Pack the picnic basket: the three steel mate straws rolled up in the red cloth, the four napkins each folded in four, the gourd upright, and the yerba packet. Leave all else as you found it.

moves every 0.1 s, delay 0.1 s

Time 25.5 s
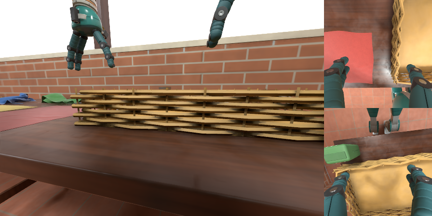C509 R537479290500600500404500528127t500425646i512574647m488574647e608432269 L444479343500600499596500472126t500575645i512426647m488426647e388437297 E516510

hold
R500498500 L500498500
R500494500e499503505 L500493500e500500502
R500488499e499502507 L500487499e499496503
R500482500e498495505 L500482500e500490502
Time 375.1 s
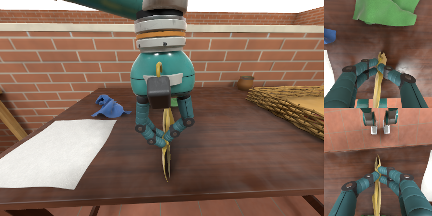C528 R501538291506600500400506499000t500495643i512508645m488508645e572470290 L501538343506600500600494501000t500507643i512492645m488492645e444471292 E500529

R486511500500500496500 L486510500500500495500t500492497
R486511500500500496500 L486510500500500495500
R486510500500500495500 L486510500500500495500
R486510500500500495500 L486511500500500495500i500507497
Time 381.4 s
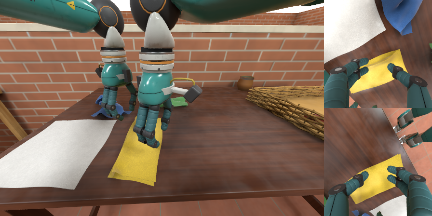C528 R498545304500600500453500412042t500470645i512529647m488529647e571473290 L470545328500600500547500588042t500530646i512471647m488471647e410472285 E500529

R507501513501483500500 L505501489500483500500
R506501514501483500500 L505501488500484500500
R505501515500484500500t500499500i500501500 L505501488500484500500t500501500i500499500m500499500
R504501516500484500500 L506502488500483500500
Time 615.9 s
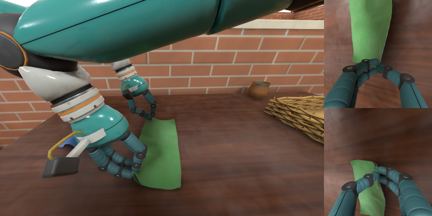C528 R484556287537593498407537504000t500494644i512507646m488507645e535479287 L486555338537593498407537504000t500506643i512493645m488494645e416484286 E500529

R490508500500499498500 L490508501500500497500
R495504501 L496504500500500499500
R499501500501500499500
hold
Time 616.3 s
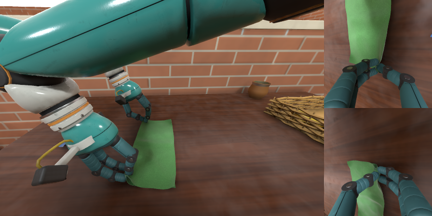C528 R480559287540592499409540503000t500494643i512507646m488507645e528482283 L483558338541591499409541504000t500506643i512493645m488494645e412487284 E500529

R500500500500500500500
hold
Rm500493498
R500500500500500501500t500505498i500495498m500495499 L500500500500500501500t500496499i500504499m500504499
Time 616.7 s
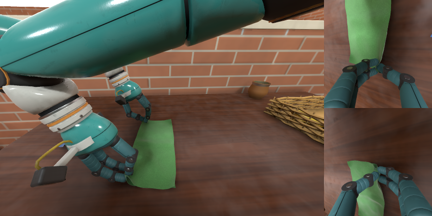C528 R480559287541591499409541504000t500494643i512507646m488507645e528482283 L483559338541591499409541504000t500506643i512493645m488494645e412487284 E500529

R499500500500500503500t500497500i500502500m500502500 L499500500500500503500t500504501i500497501m500497501
R498500500500500505500t500492502i500507501m500506501e507496503 L498500500500500504500t500508502i500494501m500493501
R497500500500500506500t500492502m500506501 L498499500500500506500t500509502i500493501m500492501
R497499501500501506500t500490502i500509501m500509501 L497499500500500506500t500510502i500491501m500491501
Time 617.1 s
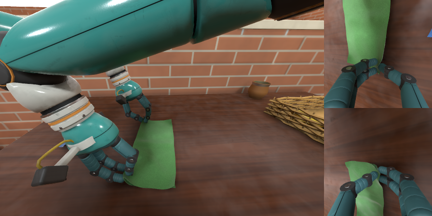C528 R480559287536593499407536504004t500489645i512510646m488510646e529481284 L482559338536593499407536504004t500511644i512490646m488490646e413486284 E500529

R497499500500500506500t500495500i500505500m500505500 L496500500500499506500t500505501i500495501m500495501
R496499500500500507500t500493500i500507500m500507500 L495499500500499507500t500506500i500494500m500494500
R495499500500500507500t500497500i500503500m500504500 L495498501500500507500m500496500
R494498500500500507500t500495500i500505500m500505500 L495499500500500506500t500505500i500495500m500495500
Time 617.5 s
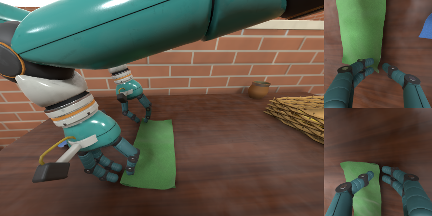C528 R478559287526596499404526504020t500481645i512518646m488518646e534481286 L480558338527596499404527504020t500519645i512482647m488482647e415483285 E500529

R494498501500500506500t500496500i500504500m500504500 L493498500501500506500i500496500e503491503
R494498500500500505500i500504500m500504500 L494498500501500505500t500503500i500497500m500497500e502491503
R495498500500500503500t500498500m500502500 L496498501500500504500
R497500500500500502500 L497500500
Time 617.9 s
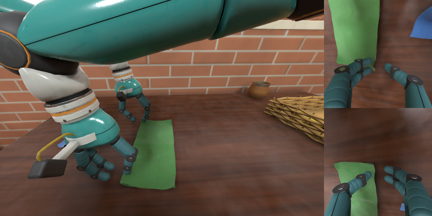C528 R475558287518598499402518504029t500477646i512522647m488522646e537481287 L477557338519598500402519504029t500523645i512478646m488478647e417480286 E500529

R499500501
hold
hold
R501492499500499502500t500499500i500501500m500502500 L500492500500502503500t500501500i500498500m500499500
R501483499500497505500t500497500i500503500m500503500 L500484500500504506500t500503500i500496500m500497500
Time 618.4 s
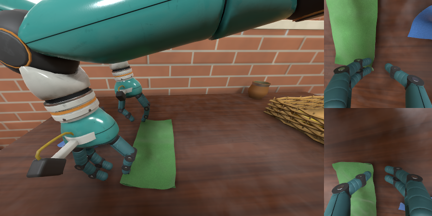C528 R474558288517599499402517504030t500476646i512523647m488523646e537481287 L477557338518598499402518504030t500524645i512477647m488477647e417480287 E500529

R502478500500494507500m500503500 L501479500501506508500i500497500m500497500
R502479500500490508500t500497500i500503500m500503500 L500480499501508509500t500503500i500497500m500497500
R503485500500487506500 L500485499501512506500
R506491500499485503500t500498500 L500492499501514502500t500502500m500498500
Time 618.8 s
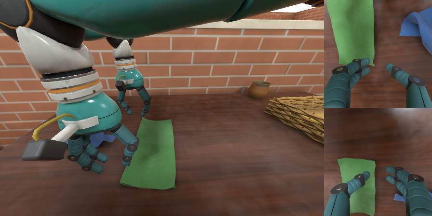C528 R475549287507600500400507495036t500473646i512526647m488526646e544477289 L476549338506600499401506513036t500527645i512474647m488474647e420474288 E500529

R509495500499484501500i500501500m500501500 L500495498500514501500i500499500
R510495501500484500500i500501500m500501500e511492503 L500495498500514501500i500499500
R513496502500484500500i500501500m500501500e513492502 L501496497500515501500m500499500
R515496501499484501500t500499500i500502500m500502500e516494502 L500496496501515501500t500501500i500499500m500499500
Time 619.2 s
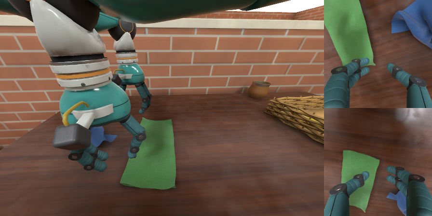C528 R478546288504600501404504471039t500471646i512527647m488527647e550474290 L476546337504600499406504534039t500529645i512473647m488473647e421472289 E500529

R517496502499484501500 L500496495501515501500i500499500m500499500
R518498502499484500500t500498500 L500499495500514501500t500502500i500498500m500498500
R518498502500484500500 L500498495500514500500
R518498503500484501500i500501500m500501500 L500498494500515500500
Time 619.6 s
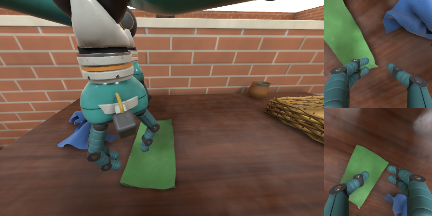C528 R485545288503600501414503448042t500470646i512529647m488529647e558472291 L476545336502600499416502554041t500530645i512471647m488471647e420471289 E500529

R518498503499484501500t500499500 L500499494500515501500t500501500i500499500e498495500
R517499503499484500500t500499500i500502500m500502500 L500499494501514501500t500501500i500499500m500499500e499494500
R516500503500484500500 L500499494501514501500i500499500
R515499504500485501500t500499500 L500499493500515501500t500501500i500498500m500498500
